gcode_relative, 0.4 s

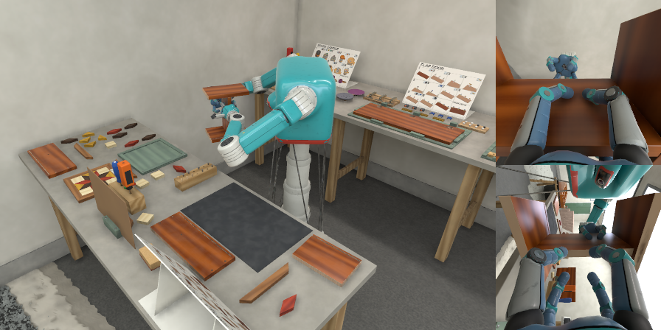R 414 -168 246, -40 92 1, 66 28 70, 46, tips 0 -30 123, 30 0 123, 0 29 123, -29 0 123. L 373 -59 290, 35 -94 0, 65 25 72, 21, tips 0 17 121, 19 0 121, 0 -18 121, -18 0 121. Base. Camera 124 1591 967, 8 -85 -52, -100 -8 -2

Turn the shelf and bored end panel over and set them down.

T1 G91 G1 X-0.5 Y18.5 Z-0.9 A0.0 B-1.5 C0.0 S44.0
T1 M100 (thumb) 0.0 1.1 0.0
T1 M100 (index) -1.4 0.0 -0.1
T1 M100 (middle) 0.0 -1.5 -0.3
T1 M100 (ring) 1.4 0.0 -0.1
T2 G91 G1 X0.0 Y0.0 Z0.0 A0.0 B0.0 C0.0 S6.9
